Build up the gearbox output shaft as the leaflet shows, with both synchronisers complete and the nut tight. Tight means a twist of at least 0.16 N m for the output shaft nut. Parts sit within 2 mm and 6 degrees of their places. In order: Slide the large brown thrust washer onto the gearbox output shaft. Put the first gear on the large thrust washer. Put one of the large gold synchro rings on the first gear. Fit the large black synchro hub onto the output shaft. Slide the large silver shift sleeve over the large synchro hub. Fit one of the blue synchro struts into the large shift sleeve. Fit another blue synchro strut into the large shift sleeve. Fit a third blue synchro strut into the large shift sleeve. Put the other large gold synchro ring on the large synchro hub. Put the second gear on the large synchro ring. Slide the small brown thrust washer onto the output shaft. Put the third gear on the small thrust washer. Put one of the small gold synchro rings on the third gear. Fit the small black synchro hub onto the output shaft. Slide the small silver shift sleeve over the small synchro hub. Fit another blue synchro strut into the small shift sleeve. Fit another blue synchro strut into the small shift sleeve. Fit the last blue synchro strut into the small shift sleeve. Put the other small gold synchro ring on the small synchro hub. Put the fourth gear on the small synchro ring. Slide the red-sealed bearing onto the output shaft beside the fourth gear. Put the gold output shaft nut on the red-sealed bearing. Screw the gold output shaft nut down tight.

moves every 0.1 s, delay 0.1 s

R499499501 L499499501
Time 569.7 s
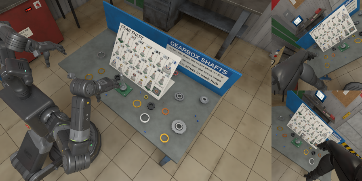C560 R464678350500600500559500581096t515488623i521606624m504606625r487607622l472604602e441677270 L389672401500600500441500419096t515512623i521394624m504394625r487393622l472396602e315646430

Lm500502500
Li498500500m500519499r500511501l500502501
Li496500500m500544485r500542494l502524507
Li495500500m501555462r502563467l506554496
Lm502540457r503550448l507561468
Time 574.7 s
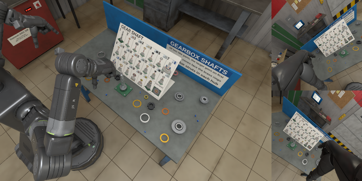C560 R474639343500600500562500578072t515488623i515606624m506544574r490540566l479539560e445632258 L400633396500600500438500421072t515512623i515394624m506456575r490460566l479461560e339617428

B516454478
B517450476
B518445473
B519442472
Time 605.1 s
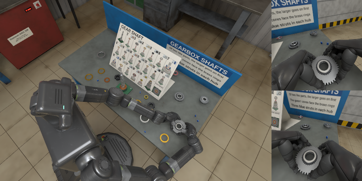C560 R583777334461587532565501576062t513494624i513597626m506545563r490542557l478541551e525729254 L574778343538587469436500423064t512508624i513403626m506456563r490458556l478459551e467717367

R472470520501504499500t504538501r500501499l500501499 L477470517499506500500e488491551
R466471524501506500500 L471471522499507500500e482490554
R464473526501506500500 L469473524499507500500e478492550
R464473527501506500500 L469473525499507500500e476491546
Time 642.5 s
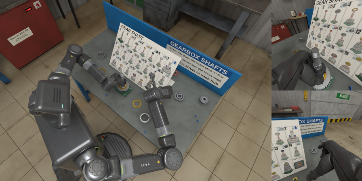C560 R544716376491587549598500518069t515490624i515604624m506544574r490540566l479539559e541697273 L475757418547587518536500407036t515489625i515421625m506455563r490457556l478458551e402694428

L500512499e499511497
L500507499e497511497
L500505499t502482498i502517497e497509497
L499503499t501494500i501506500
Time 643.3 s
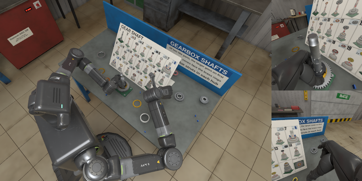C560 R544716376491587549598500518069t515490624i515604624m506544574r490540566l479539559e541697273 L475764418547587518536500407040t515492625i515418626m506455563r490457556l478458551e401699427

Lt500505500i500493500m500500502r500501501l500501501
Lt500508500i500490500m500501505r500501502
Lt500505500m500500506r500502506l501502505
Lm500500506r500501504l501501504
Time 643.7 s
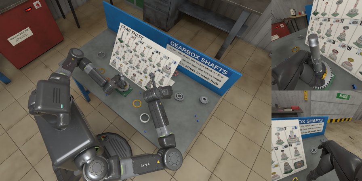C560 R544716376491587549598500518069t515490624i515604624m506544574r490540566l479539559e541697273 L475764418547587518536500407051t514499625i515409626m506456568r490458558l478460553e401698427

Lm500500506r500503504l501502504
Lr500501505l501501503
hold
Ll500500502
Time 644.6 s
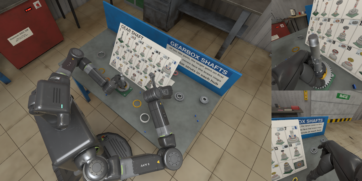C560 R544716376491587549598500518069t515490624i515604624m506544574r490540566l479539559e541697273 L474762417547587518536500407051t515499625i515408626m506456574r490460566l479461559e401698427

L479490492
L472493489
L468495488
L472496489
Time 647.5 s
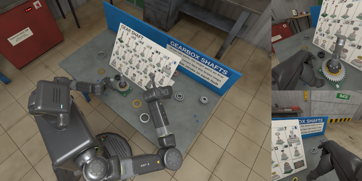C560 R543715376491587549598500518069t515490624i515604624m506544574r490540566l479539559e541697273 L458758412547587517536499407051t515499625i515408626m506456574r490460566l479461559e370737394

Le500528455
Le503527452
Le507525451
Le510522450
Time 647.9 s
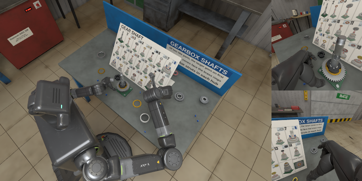C560 R543715376491587549598500518069t515490624i515604624m506544574r490540566l479539559e541697273 L458758412547587517536499407051t515499625i515408626m506456574r490460566l479461559e372747376

L500499499501500500500e508514465
Le503506484
hold
hold
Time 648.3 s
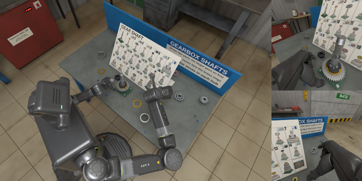C560 R543715375491587549598500518069t515490624i515604624m506544574r490540566l479539559e541697273 L458758411547587518535500406051t515499625i515408626m506456574r490460566l479461559e374751367

L497500507t500505500i500495500
L493501516500499500500t500506500i500494500
L487503528500498500500
L483504537500498500500e483490514
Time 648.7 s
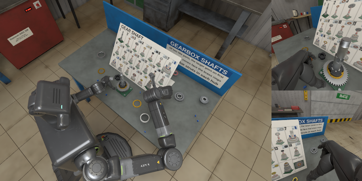C560 R543715375491587549598500518069t515490624i515604624m506544574r490540566l479539559e541697273 L456759417547587518537500407060t514504625i515402626m506456574r490460566l479461559e372750368

L478505547500498500500e480487518
L476505554500497500500e481485519
L474506558500497500500e483485518
L473505560501497500500e486485519
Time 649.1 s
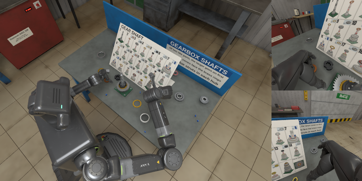C560 R543715376491587549598500518069t515490624i515604624m506544574r490540566l479539559e541697273 L446762438546587519540500408060t514505625i515402626m506456574r490460566l479461559e364744376

L473506558501497500500e489487518
L473505559501496500500e492487519
L473505559500496500500e496487520
L474505558500497500500e499487521
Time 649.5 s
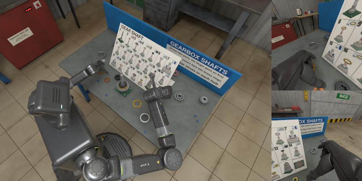C560 R543715376491587549598500518069t515490624i515604624m506544574r490540566l479539559e541697273 L435765462545587522544500410060t514505625i515402626m506456574r490460566l479461559e361738383

L474505558500497500500e501487522
L474505558501497500500e504487524
L474505557501496500500e507487525
L476505554e510487525
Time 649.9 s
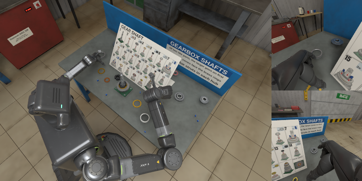C560 R543716376491587549598500518069t515490624i515604624m506544574r490540566l479539559e541697273 L424767486545586523547499412060t514505625i515402626m506456574r490460566l479461559e362733393

L479504547501497501500e512488522
L483503538e512490519
L487502528500498501500e510492515
L492502517500499500500e507495510
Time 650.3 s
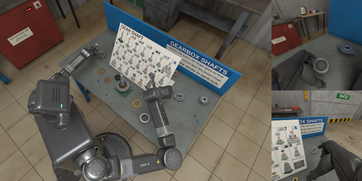C560 R543716376491587549598500518069t515490624i515604624m506544574r490540566l479539559e541697273 L416769503544587525550500413060t514505625i515402626m506456574r490460566l479461559e366728401

L496500508
hold
hold
hold
L503503503
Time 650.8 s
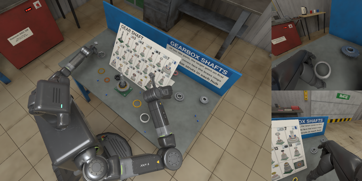C560 R543715376491587549598500518069t515490624i515604624m506544574r490540566l479539559e541697273 L415769505544586525550500414060t514505625i515402626m506456574r490460566l479461559e367728402

L506508507
L508514510
L508518510
L506517506
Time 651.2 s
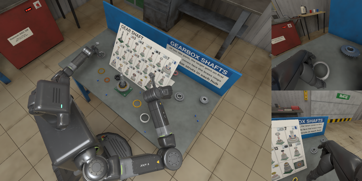C560 R543715376491587549598500518069t515490624i515604624m506544574r490540566l479539559e541697273 L417775509544587525550500413060t514505625i515402626m506456574r490460566l479461559e373729405

L503514502
L500509499
L499505499
hold
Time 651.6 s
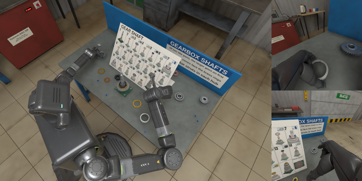C560 R543715376491587549598500518069t515490624i515604624m506544574r490540566l479539559e541697273 L418780510544586525550500413060t514505625i515402626m506456574r490460566l479461559e376730405

L500500499
hold
Lt500495500i500505500
Lt500490500i500510500
Lt500490500i500510500
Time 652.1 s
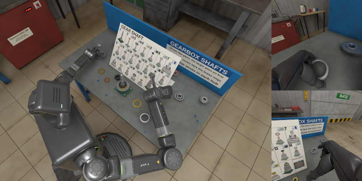C560 R544715376491587549598500518069t515490624i515604624m506544574r490540566l479539559e541697273 L418780510543586525550500413056t515502625i515406626m506456574r490460566l479461559e376730405

Lt501500500i500499500
Lt501495501i501504501m500500499r500500499l500500499
Lt501487501i501513501m500500497r500500497l500500497
Lt501481500i501519500l501500497
Lm500500497r500500497
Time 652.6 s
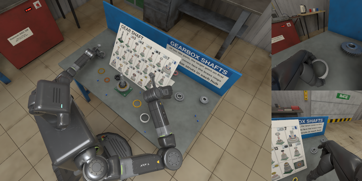C560 R543715376491587549598500518069t515490624i515604624m506544574r490540566l479539559e541697273 L418780510543587525550500413048t515496625i515411626m506456572r491460564l478461557e376730405

Lt501482499i501518499m500500497r500500497l501499498
Lm500500497l500500498
Lm500500497r500500497l500500498
Lt501481500m500500497r500500497l500500498
hold
Lm500500497r499499498l500499498
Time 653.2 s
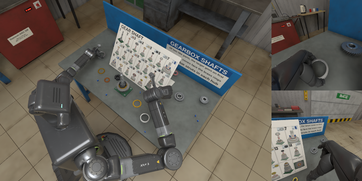C560 R543715376491587549598500518069t515490624i515604624m506544574r490540566l479539559e541697273 L418781510543587525550500414047t515496625i515412626m506456567r491460559l479460553e376730405

hold
L500497499m500500497r500499498
hold
Lm500499498r500499499l500499499
L499497499
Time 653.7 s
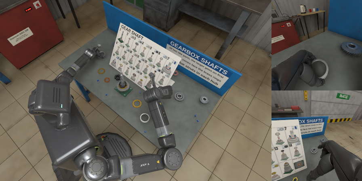C560 R544716376491587549598500518069t515490624i515604624m506544574r490540566l479539559e541697273 L418780510543587525550500414047t515496625i515412626m506455563r490459556l478459551e376730405

hold
Lr499498499
L500497499
L500495499
L500492499
L500487498
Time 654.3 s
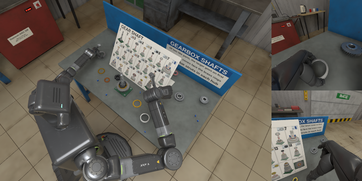C560 R544716376491587549598500518069t515490624i515604624m506544574r490540566l479539559e541697273 L418779510543587525550500414047t515496625i515412626m506455562r489457556l478458551e376730405

L501481496
L504472491500503500500
L508464484500506500500
L513456476500510500500e474487499
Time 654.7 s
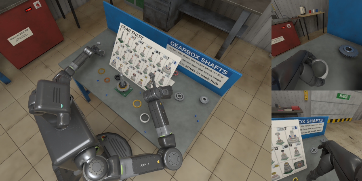C560 R544716376491587549598500518069t515490624i515604624m506544574r490540566l479539559e541697273 L420770507544587524547500412047t515496625i515412626m506455562r489457556l478458551e371728404

L517451470500513500500e472484499
L520446466500515500500e473482500
L521445465500516500500e477482501
L521445464500516499500e481481503
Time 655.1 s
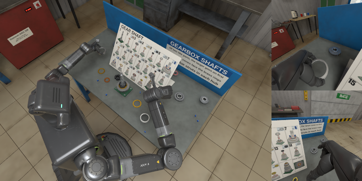C560 R543716376491587549598500518069t515490624i515604624m506544574r490540566l479539559e541697273 L427750495548587515530501405047t515496625i515412626m506455562r489457556l478458551e361722404

L522447464499515500500e486481505
L524450461499516500500e490483506
L526454458500517500500e493485506
L527460454500517499500e495488505
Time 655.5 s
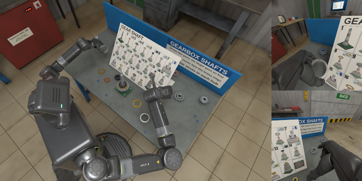C560 R543716376491587549598500518069t515490624i515604624m506544574r490540566l479539559e541697273 L437731479550587505509500400047t515496625i515412626m506455562r489457556l478458551e356715406

L529464451500516500500
L531472448499516500500
L533477446499517500500
L534486445499517499500
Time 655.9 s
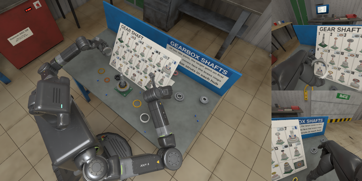C560 R543715376491587549598500518069t515490624i515604624m506544574r490540566l479539559e541697273 L450720459549587493486500401047t515496625i515412626m506455562r489457556l478458551e356711409

L534491445500516499500e507490509
L534495444500515499500
L534496444500515500500
L533498446499514500500
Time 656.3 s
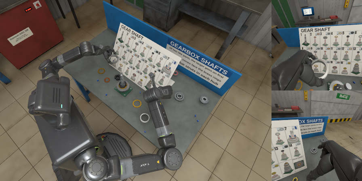C560 R543715376491587549598500518069t515490624i515604624m506544574r490540566l479539559e541697273 L464718436547587483465500406047t515496625i515412626m506455562r489457556l478458551e360707413

L530499452500513500500
L524504460500511499500
L518509469500508499500
L510513483499504499500
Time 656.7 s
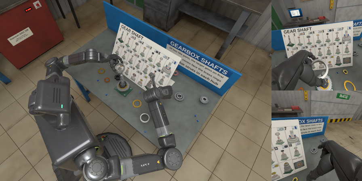C560 R544716376491587549598500518069t515490624i515604624m506544574r490540566l479539559e541697273 L474720420544587476452500412047t515496625i515412626m506455562r489457556l478458551e368709416

L504513493
L500509498
hold
L500498499
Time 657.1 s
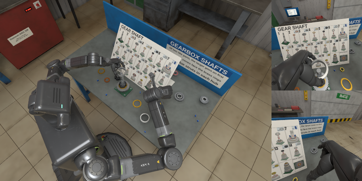C560 R543715376491587549598500518069t515490624i515604624m506544574r490540566l479539559e541697274 L475724418544586475451500413047t515496625i515412626m506455562r489457556l478458551e368712415

hold
Lt503481500
hold
hold
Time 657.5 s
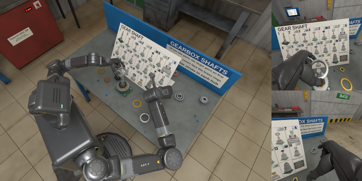C560 R544715376491587549598500518069t515490624i515604624m506544574r490540566l479539559e541697273 L475724418544586475451500413047t516496625i515412626m506455562r489457556l478458551e368712415

L499499499
Lt500481499
L500499498
hold
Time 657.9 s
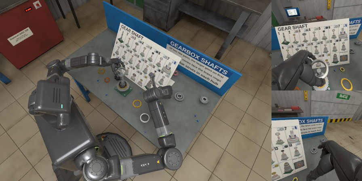C560 R543715376491587549598500518069t515490624i515604624m506544574r490540566l479539559e541697273 L475724419544586475451500413047t516496625i515412626m506455562r489457556l478458551e368712415

hold
hold
L499502498
L499507497
L499516497
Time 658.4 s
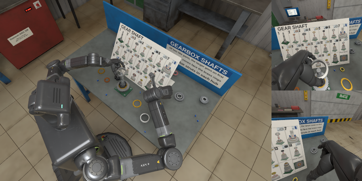C560 R543716376491587549598500518069t515490624i515604624m506544574r490540566l479539559e541697273 L475725418544586475451500413047t515496625i515412626m506455562r489457556l478458551e367713414

L500525498
L500538499
L500547499
L499550498
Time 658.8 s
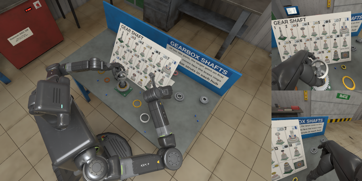C560 R543715376491587549598500518069t515490624i515604624m506544574r490540566l479539559e541697273 L475740418544586475451500413047t515496625i515412626m506455562r489457556l478458551e364718409

L499547498
L500537499
L500527499
L500516499
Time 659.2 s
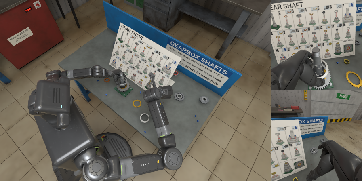C560 R543715376491587549598500518069t515490624i515604624m506544574r490540566l479539559e541697273 L475756418544586475451500413047t515496625i515412626m506455562r489457556l478458551e363725403

L500510498
L500507499
L500505499
L500503499
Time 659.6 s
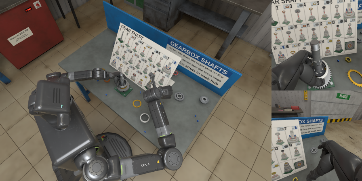C560 R543715376491587549598500518069t515490624i515604624m506544574r490540566l479539559e541697273 L475761418544586475451500413047t515496625i515412626m506455562r489457556l478458551e363726401

hold
hold
hold
L500502499
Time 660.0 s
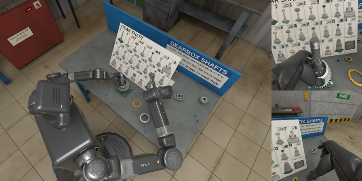C560 R543715376491587549598500518069t515490624i515604624m506544574r490540566l479539559e541697273 L475761418544586475451500413047t515496625i515412626m506455562r489457556l478458551e363727401

L500505499
L500507499
L500506499t501486500i501513500
L500504498t500495500i500504500
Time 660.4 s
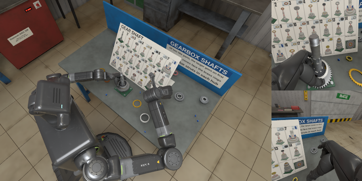C560 R543715376491587549598500518069t515490624i515604624m506544574r490540566l479539559e541697273 L475764418544586475451500413047t515496625i515412626m506455562r489457556l478458551e363728400

Lt500501500i500499500
Lt500501500i500499500
Lt500502500i500499500
Lt500502500i500498500
Lt500506500i500494500m500501502r500501501l500501501
Lt500507500i500492500m500501506r500501502l500500503
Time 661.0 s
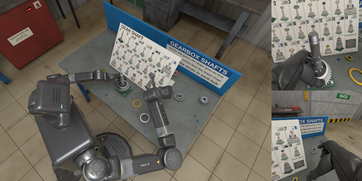C560 R543715376491587549598500518069t515490624i515604624m506544574r490540566l479539559e541697273 L475764418544586475451500413054t515500625i515406626m506455563r490457556l478458551e363728399

Lm500500507r500502506l500501504
Lm500500506r500501504l501503504
Lt500501500m500500506r500501507l501502505
hold
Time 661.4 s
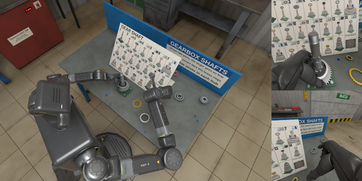C560 R543715376491587549598500518069t515490624i515604624m506544574r490540566l479539559e541697273 L475764418544586475451500413062t515506625i515400626m506456571r490459562l478461556e363728399

hold
R499502496500496500500t500508501i500495501 L497493501m500500501l501500501
R498506493500492500500t500513501i500489501 L493487503r500500501
R497511489499486500500t500513500i500487500 L484487509e484477510
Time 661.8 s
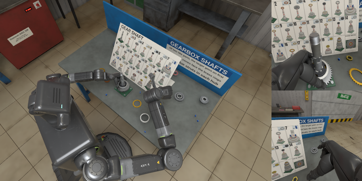C560 R543717375489587548597500523058t515497625i515597626m506544574r490540566l479539559e541698271 L474762419544586475451500413063t515506625i515400626m506456574r490459566l479461559e361726400

R496514486499481499500t500510500i500489500 L476492514l500500501
R495518482498477499500t500511500i500489500 L471495520m500500501
R494521480498473499500t500513500i500487500e501501464 L473495524
R493522479498471499500t500512500i500489500 L486496531
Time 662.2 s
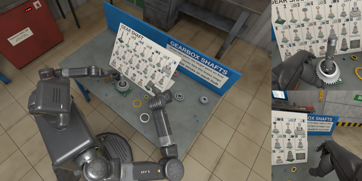C560 R540724368476588541586500551036t515512625i515582626m506544574r490540566l479539559e542699259 L463760426544586475451500413063t515506625i515400626m506456574r490459566l478461560e352713404

R493524479498471499500t500510500i500488500 L500499537
R494524480499471499500t500509500i500488500 L509501538
R494524481499471499500t500509500i500489500 L512501534
R493523480499470498500t500508500i500494500 L510500526
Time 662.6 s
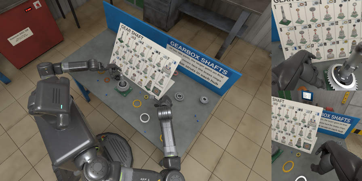C560 R537734360464589526559500581017t515524625i515567626m506544574r490540566l479539559e541700248 L465760441544586475451500413063t515506625i515400626m506456574r490459566l478461560e356709409

R492523479499470498500t500504500i500497500 L507500518
R492522479499470498500t500503499i500496499 L503500508
R491524479499470498500t500502500i500499500 L502499502501500500500
R491523481500470498500t500501500
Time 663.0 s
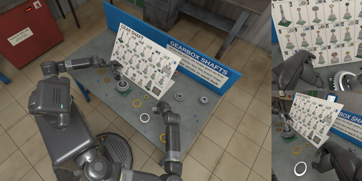C560 R534743351459591509522500598009t515529624i515563625m506544574r490540566l479539559e540702246 L466761446544586475451500413063t515506625i515400626m506456574r490459566l478461560e359710411

R490523481500470498500 L500498499
R491523480501470497500
R490523480501470497500
R490524480501470497500e498507509
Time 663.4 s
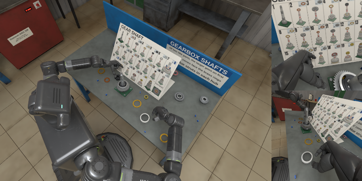C560 R530753343462592493481500598009t515529625i515564626m506544574r490540566l479539559e539707248 L466760446544586475451500413063t515506625i515400626m506456574r490459566l478461560e359710411

R490524479500470498500e499505512
R490523479500471498500
R490522480501472498500
R492519483501476498500
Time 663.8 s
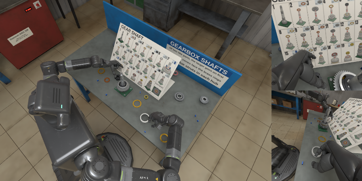C560 R527763334470593480444500583009t515529625i515564626m506544574r490540566l479539559e538709252 L466760446544586475451500413063t515506625i515400626m506456574r490459566l478461560e359710411

R494515486501480499500 L500499499
R495511490501485499500
R496507493501490499500
R498503495500495499500
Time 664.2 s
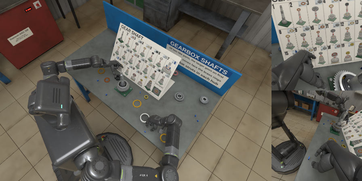C560 R525768330477594475427500568009t515529625i515564626m506544574r490540566l479539559e537711255 L466761446544586475451500413063t515506625i515400626m506456574r490459566l478461560e359710411

hold
hold
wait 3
R501500500
hold
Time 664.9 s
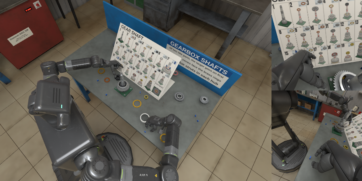C560 R525768330477594474426500567009t515529625i515564626m506544574r490540566l479539559e537711255 L466761446544586475451500413063t515506625i515400626m506456574r490459566l478461560e359710411

hold
hold
R495503499
R489508498
R485515497
